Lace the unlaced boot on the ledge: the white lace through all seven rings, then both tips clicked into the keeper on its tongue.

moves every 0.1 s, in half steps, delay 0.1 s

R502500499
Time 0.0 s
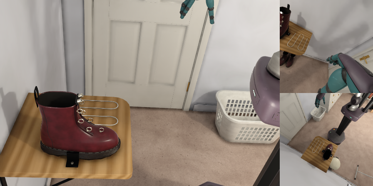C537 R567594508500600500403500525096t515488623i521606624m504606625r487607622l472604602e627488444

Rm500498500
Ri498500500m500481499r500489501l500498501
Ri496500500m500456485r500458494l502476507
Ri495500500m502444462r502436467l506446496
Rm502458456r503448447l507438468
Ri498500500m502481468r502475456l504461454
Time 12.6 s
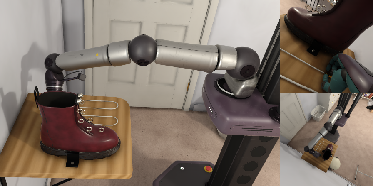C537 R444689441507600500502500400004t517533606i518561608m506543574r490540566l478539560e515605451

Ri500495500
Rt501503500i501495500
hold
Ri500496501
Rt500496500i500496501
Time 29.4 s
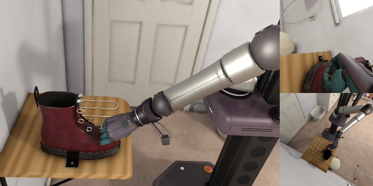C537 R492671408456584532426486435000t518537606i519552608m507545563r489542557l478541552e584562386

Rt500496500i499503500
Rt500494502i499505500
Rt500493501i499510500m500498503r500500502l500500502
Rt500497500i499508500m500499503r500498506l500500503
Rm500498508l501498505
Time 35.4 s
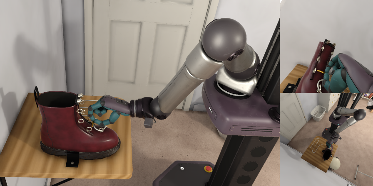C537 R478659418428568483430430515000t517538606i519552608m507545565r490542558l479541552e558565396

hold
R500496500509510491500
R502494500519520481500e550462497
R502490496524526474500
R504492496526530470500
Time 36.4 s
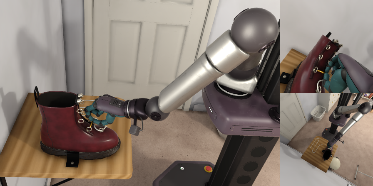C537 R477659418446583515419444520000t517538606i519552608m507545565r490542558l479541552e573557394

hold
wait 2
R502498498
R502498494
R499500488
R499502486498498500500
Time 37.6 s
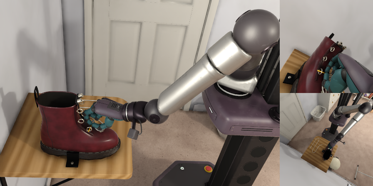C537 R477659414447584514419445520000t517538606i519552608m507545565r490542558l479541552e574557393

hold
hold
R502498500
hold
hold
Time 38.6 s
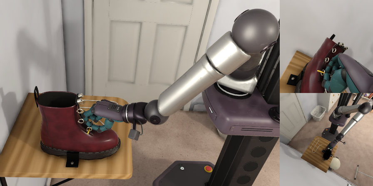C537 R477659412446584510419445519000t517537606i519554607m506543567r490542560l478541554e573557394

Rt501495501i499505500m500500505l501498503
Rr500499503l500499503
Rm500500502r500500501
R502496502l500500501
hold
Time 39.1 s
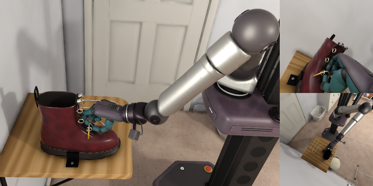C537 R477659412446584510419445519006t518532607i518561608m506543574r490540566l478539559e573557394

hold
R502496502
R504496502
R508488501t500501499
R514480499
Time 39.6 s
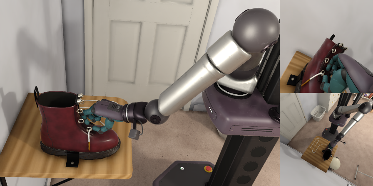C537 R477659411446584510419445519006t518531607i518561608m506543574r490540566l479539559e574557394

R518474499
R520474499t500501500
R514480501
R508488501
hold
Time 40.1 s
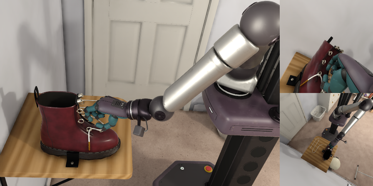C537 R480655411446584511419445519005t518532606i518561608m506543574r490540566l479539559e577553396

hold
hold
R520482507496506498500
R539466515494512496500e543466519
R562444532490522497500
R572434553486532497500
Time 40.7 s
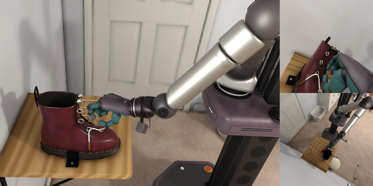C537 R483652412447584511419446524005t518533606i518561608m506543574r490540566l479539559e580550397

R552448589484544501500
R520472619482552503500
R483494637481560509500
R455508641481562513500e435532482
R433516635481564517500
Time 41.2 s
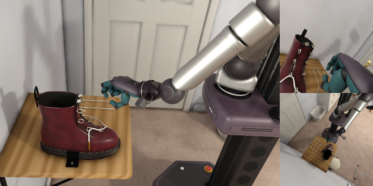C537 R490644429450585516430449550005t518533606i518561608m506543574r490540566l479539559e586542405

R418522628481562517500
R408526624477560516500
R404528623475558514500
R400528621472554506500
R400530619470548500500
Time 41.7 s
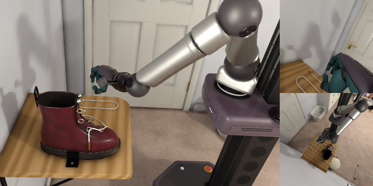C537 R471649457450583526467455583005t518533606i518561608m506543574r490540566l479539559e565552403

R399548605465542486500
R400570589460536477500
R400592567455530463500
R407606550455526457500e378576656
R422608535457520457500e395592637
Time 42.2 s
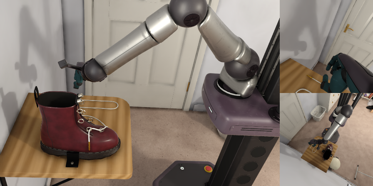C537 R452662474469594516488479597005t518533606i518561608m506543574r490540566l479539559e540558426

R440602526465514462500e413600616
R463590514476508475500e437586586
R483576509
R496552504
R500528502
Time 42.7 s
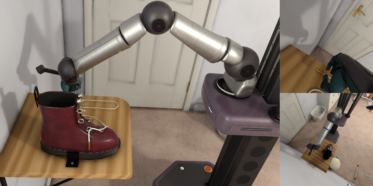C537 R442682478489599500494500600005t518533606i518561608m506543574r490540566l479539559e523575447

hold
hold
hold
hold
R505510508
R507522516
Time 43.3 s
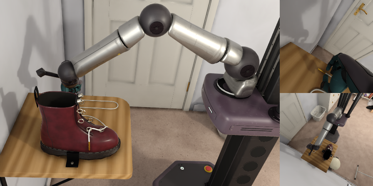C537 R442684478489599499494500600005t518533606i518561608m506543574r490540566l479539559e522578448

R507530518
R505528512
R502518506
hold
hold
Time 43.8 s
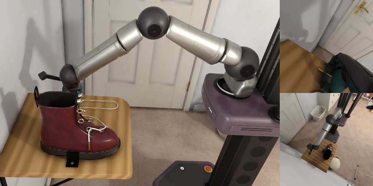C537 R443689480489599499494500600005t518533606i518561607m506543574r490540566l479539559e521580449

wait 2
R502502502500500498500t499504500i500496500
Rt500504500
Ri501496500
Rt500502500i500496500
Ri500496501
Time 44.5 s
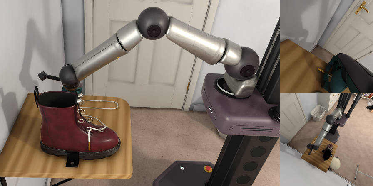C537 R443689480490599500494500600000t518536606i518558607m506543574r490540566l479539559e520581449

R502502500500498500500t500497501i500496501
Ri501496501
Rt500498500i500499500
R502502498500500500500t500503499i500498499m500500499r500500499
Rt500505498i500497498m500500497r500500497l500500497
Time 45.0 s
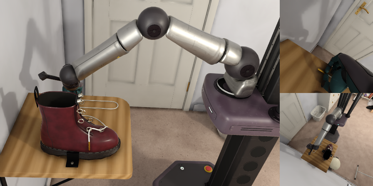C537 R443689481490599500493500600000t518535606i519553608m506543574r490540566l479539559e520581449

Rl501500497
Rm500500497r500500497
R504494500m500500497r500500497l501501498
R504488500m500500497l500500498
R502480500m500500497r500500497l500500498
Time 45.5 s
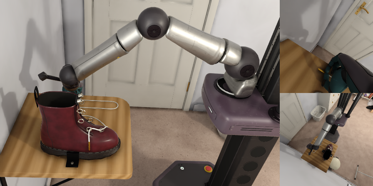C537 R443689480490600500494500600000t518537605i519553607m506543570r490540562l479539556e520581449

R502478500t501504499m500500497l500500498
R502482502
Rm500500497r500501498l500501498
Rt500503499m500501498
Rl500501499
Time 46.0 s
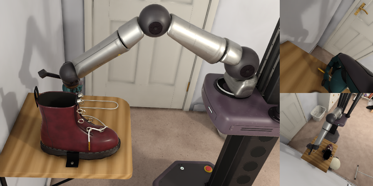C537 R443686480490600500494500600000t518538606i519553607m506543566r491540559l479540553e521579449

Rr499502499
hold
hold
R504474500
R510450499502496500500
R530430492516480505500
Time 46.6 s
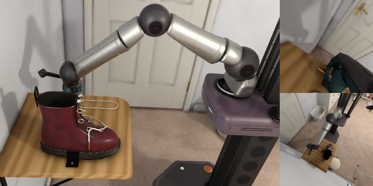C537 R443686480490600500494500600000t518538606i519553608m506544564r490542557l478541552e522578450

R551426485533460508500e555418420
R571432475545442511500e570422377
R582438473553432511500e580440350
R586446472555428508500t500503498i501496498
R587450474554428504500
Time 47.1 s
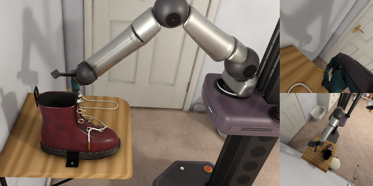C537 R452672478483597517468478592000t518538606i519553608m506544564r490542557l478541552e532564434

R585452474552430501500e590512346
R581454477548434497500m500500499l500501499
R579454477546434493500
R578454473546428491500
R576458463545422489500
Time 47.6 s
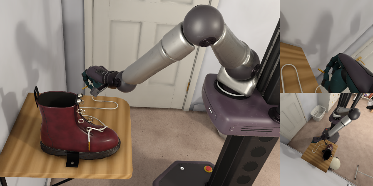C537 R468662474468586539432451554000t518538606i519553608m506544564r490542557l478542552e549562408

R567462448543416485500
R558468432541412485500
R551470425539412483500
R547474425537412486500
R543474427537412486500
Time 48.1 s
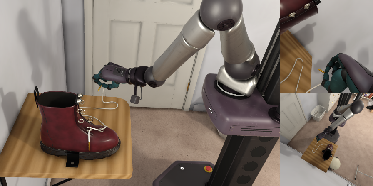C537 R480654464453577542414450494000t518538606i519553608m506544564r490542557l478542551e557551412

R542474431539410487500
R540474433539410487500e529456544
R536474436539410489500e531458540
R530476438542412491500e530462536
R526480438544412491500e528468532
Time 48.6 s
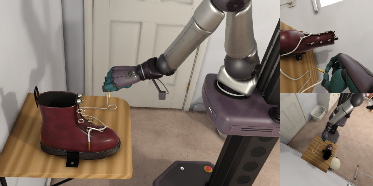C537 R488649449438573528432468434000t518538606i519553608m506544564r490542557l478542551e563542420

R518484439544414493500e526474524
R512486439546414495500e523482515
R508490439548414497500
R506492439550416499500
R504494440550416499500
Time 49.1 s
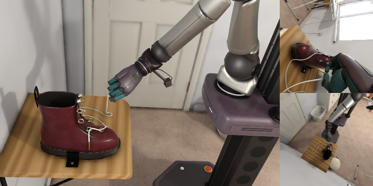C537 R491646435430570511481496402000t518538606i519553608m506544564r490542557l478542551e569537424

R502494440550418501500
R502494438552418501500e518506471
R498498440554420500500e515514461
R492506446554420502500e505524452
R483514455554420502500
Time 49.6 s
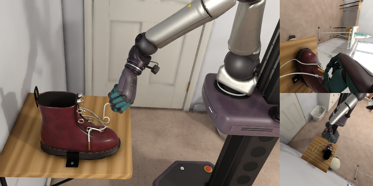C537 R491645422428569494536530412000t518538606i519553608m506544564r490542557l478542551e572537420

R474524466554420502500
R468530472554422504500
R464534476554422504500
R465534478551426507500i500497499
R465532480544434505500t499502499i500499499m500500501l501499501
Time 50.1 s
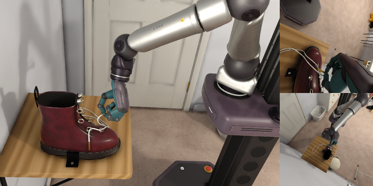C537 R486650414433572483572557460000t518538606i519553608m506544564r490542557l478542551e569546409

R467532484534450504500m500500503r500500502l501499502
R469532490520468503500i500498499r500499502
R474528496m500500503r500499502l500499502
R484520501504494502500
hold
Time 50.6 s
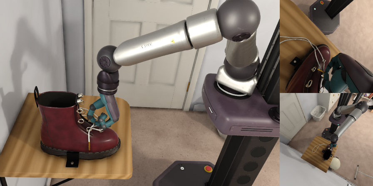C537 R479657410438575477577563498000t517538606i519553608m506544566r490542559l479541553e564555402

hold
hold
R500500502496502500500
R498502502496506500500
hold
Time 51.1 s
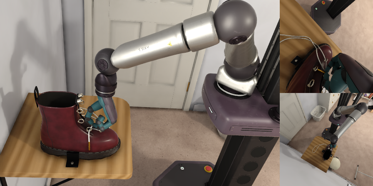C537 R478658410438575477577564499000t517538606i519553608m506544567r490541560l478540554e563556401

R500500502498504500500
hold
hold
R500500506
R501502510
R499504514502502498500
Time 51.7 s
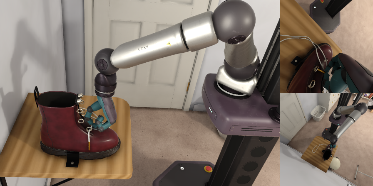C537 R478658410437575478577564496000t517538606i519553608m506544567r490541560l478540554e562556402

R499504516504504498500
R497504520508508499500
R497504522512510499500
R499504522514512499500
R499502520514512499500
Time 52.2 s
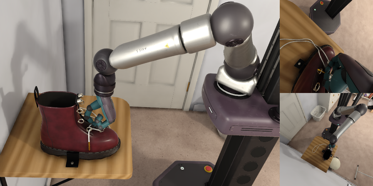C537 R477660414437576484577563496000t517538606i519553608m506544567r490541560l478540554e561557401

R499500514
hold
R500500506
hold
hold
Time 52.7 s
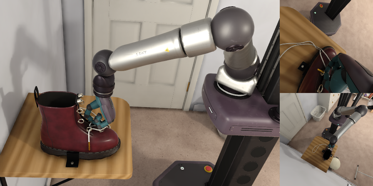C537 R477660416437577491577563496000t517538606i519553608m506544567r490541560l478540554e562559399

hold
R502498502
hold
hold
hold
Rt500501500i500499500
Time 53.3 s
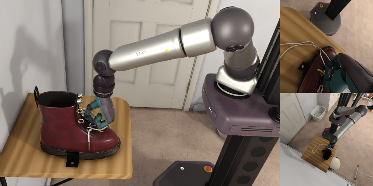C537 R477660416437577491577563496000t517538606i519553608m506544567r490541560l478540554e562559399

Rt499500500i500499500
Rt500498500i500502500
Rt500495500i499505500
Rt501494500i499508499m500500502r500500502l500500501
Rt501494502i499506500m500499503l501499502
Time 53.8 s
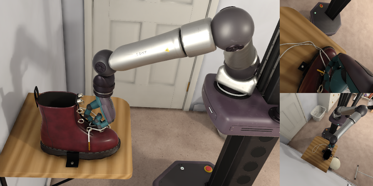C537 R477660416437577491577563496000t516536605i518556608m506544567r490541560l478540554e562559399

Rt502496501m500499505r500501503l501498503
Rt502497501i500501500r500500502l501499503
Rr500500502
R502498504t502497501m500500502r500500502
Rr500500502l500500501
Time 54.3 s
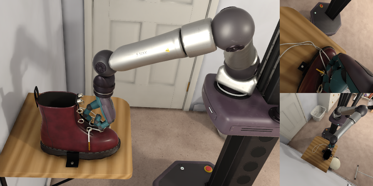C537 R477660416437577491577563496005t517532606i518561608m506543572r490541563l479538558e562559399

R502496504l500500501
Rt502499500m500501501r500499502l500501501
Rt501502499i500498499m500501500r500499500
R506492504t501504498i500496498m500500497r500500497l501501498
R512484505i501496498r500500497
R518478507t501500501i500502501m500500501r500499501l500500501
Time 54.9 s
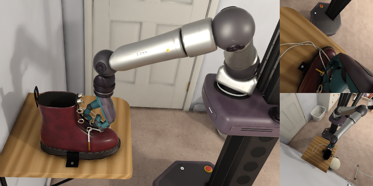C537 R477660416437577491577563496003t517533605i518559607m506544573r490541565l479539559e562559399

R522474507t501498502r500500502l500500502
R520478505r500500502
Rr500500501l500500501
R508492501
hold
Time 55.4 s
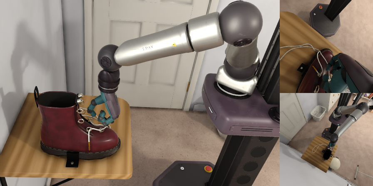C537 R480656417437577491577563496004t518533607i518561608m506543574r490541565l479540559e566556399

hold
hold
R498500506492498495500
R497504512479496487500
R493506520465494478500
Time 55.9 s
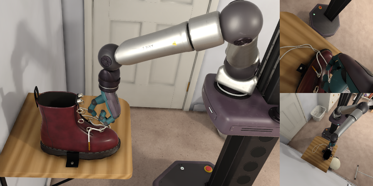C537 R481656417438578489578562495004t518533607i518561608m506544574r490540566l478539560e566555400

R490510527450490471500
R488512529440488464500
R486514531433488462500
R484516531431488460500
R482520529431488460500
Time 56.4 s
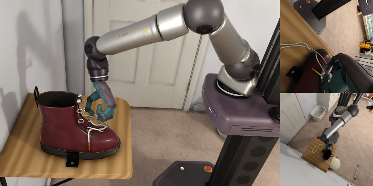C537 R479659421457580457590539482005t518533607i518561608m506544574r490540566l478539560e548557415

R483524519440488466500
R485528509450490473500
R488526495467494482500
R491524487
R495516486
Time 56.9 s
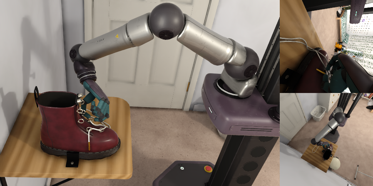C537 R476663422476567429597513479005t518533607i518561608m506544574r490540566l478539560e528571432

hold
hold
Rt500499500
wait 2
R502500498498498500500t500504501i500495500
R504500498
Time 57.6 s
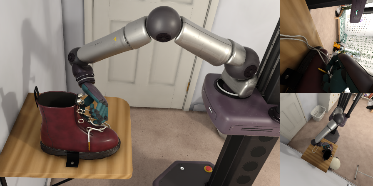C537 R476665420477565428597511479004t518533605i518561608m506544574r490540566l478539560e526574433

Ri500495500
Ri501495500
Ri501495500
Rt500496501i501495500
Rt500500499i500498499l501500499
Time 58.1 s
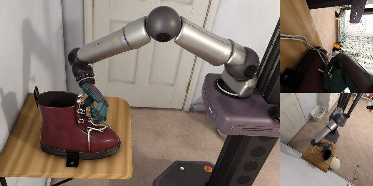C537 R476664420477565427597511480000t518537606i519554608m506544574r490540566l478539560e526574433

R502500498500500502500t500503499i500497498m500500497r500500497l501500497
R500500498t500504499
Rm500500497r500500497
Rm500500497r500500497l500500498
R502498500t500503499m500500497l500500498
R509488509502506498500m500500497r500500497l500500498
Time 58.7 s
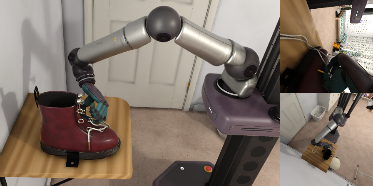C537 R476665420477564427597512480000t518537605i519552607m507544570r490540562l479539556e526574433

R515478519504514494500m500500497r500501498l500501498
R523474521509534487500
R531478516515554479500e535450480
R535480508516572475500i500497499m500501498r499501499l500501499
R536482504514582473500t500502499i500498499m500500499
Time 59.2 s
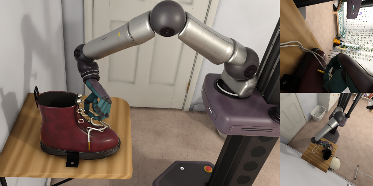C537 R479662423470569434594507466000t518537606i519552607m507544566r490541559l479540554e530569433

R536482502510586475500m500500501r500501500
R536484502508588475500r500500501l501499501
R538484504505590478500
R538484502501590480500t500503499i500497498
R538484504497590482500m500500499r500500499
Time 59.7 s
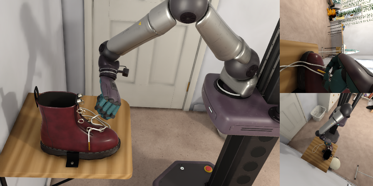C537 R484659424453580463560498420000t518537606i519552608m507544567r490541560l479540554e541555428

R538484504495590482500i501496498r500501498l500501499e575444485
R538484506491590483500
R538484506491590483500i500497499
R540482505489590481500t500502499i500498499r500500501
R540482505487590479500m500500501l500499501
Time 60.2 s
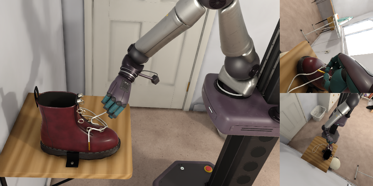C537 R491657425448585489507491401000t518537606i519552608m507544566r490542558l478541553e556543425

R538482506484588477500
R530482504480588477500m500500502
R508482497477586479500e566474498
R483484489473586486500
R459486483466582496500
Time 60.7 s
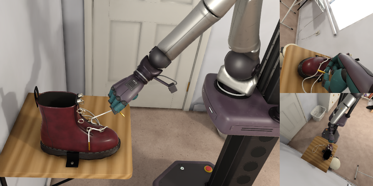C537 R498653426463593509442484420000t517537606i519552608m507544568r490542559l478540554e573534427

R446490475461576511500t501503499i501497498
R444492476454566529500m500500499
R446494477453554547500t501504499i501496498m500500498r500500499l501501499e482584373
R453494483452542563500e467612362
R457494487455532573500t500504498
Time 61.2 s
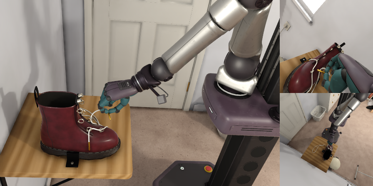C537 R488652421459591501414462465000t518538606i520552608m507544567r490542559l478540554e574541413

R463496490457524581500
R467498492459518581500m500501499
R472502494465512574500
R474504496472508562500t500505498i500495497m500501499r500501498l500500499
R472508498481504541500
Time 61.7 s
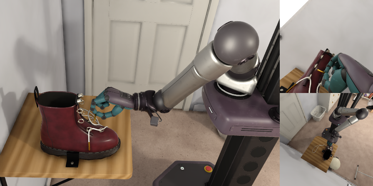C537 R478650417420559488441419496000t518538606i520552608m507545565r490542559l479541553e563568391

R468508498490502525500t501504498i501496497m500500499
R474506500t500502499i500497498m500499500r500500501
Rm500499502r500499502l500499501
Rl500499502
Rm499500502r500499502
